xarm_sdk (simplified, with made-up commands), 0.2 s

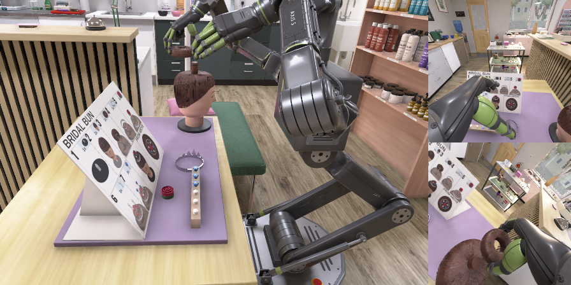R 455 -215 1064, 0 0 -100, 98 21 0, 78, tips 15 2 124, 24 95 126, 6 96 125, -10 42 56, -22 42 51. L 358 148 1139, 30 -53 -80, -92 -37 -10, 96, tips 15 12 123, 21 -106 124, 4 -106 125, -13 -107 122, -28 -104 102. Base. Camera 415 928 1285, -7 -88 -47, -100 6 3
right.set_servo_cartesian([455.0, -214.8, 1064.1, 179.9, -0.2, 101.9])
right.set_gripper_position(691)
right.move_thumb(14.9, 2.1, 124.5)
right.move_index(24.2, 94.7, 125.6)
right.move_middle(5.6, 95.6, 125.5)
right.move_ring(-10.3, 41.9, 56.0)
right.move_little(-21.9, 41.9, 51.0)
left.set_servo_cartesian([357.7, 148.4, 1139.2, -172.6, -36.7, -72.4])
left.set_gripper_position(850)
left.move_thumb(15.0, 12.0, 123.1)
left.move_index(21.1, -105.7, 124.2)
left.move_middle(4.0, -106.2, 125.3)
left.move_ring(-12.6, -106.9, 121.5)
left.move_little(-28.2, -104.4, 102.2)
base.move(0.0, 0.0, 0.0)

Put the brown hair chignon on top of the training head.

right.set_servo_cartesian([421.5, -207.6, 1060.2, 180.2, 0.0, 98.2])
right.set_gripper_position(563)
right.move_thumb(16.1, 20.9, 124.0)
right.move_index(23.1, 83.7, 126.6)
right.move_middle(5.9, 87.0, 125.5)
right.move_ring(-10.5, 42.1, 55.9)
right.move_little(-21.2, 41.1, 51.7)
left.set_servo_cartesian([357.4, 148.5, 1139.5, -172.6, -36.7, -72.4])
base.move(-0.1, 0.0, 0.0)
